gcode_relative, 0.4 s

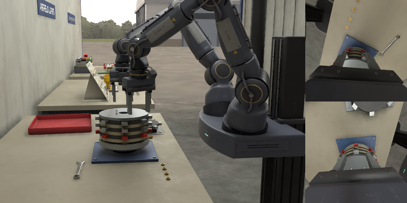R 490 -160 1021, 0 11 -99, -100 -1 0, 62. L 439 87 1024, 0 -8 -100, 92 38 -3, 61. Base. Camera 520 1378 1289, -10 -98 -18, -99 10 0

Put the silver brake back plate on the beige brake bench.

T1 G91 G1 X-0.2 Y3.1 Z-2.3 A0.3 B0.0 C0.0 S62.2
T2 G91 G1 X33.9 Y-12.8 Z-0.2 A-1.7 B-1.4 C-14.7 S61.4
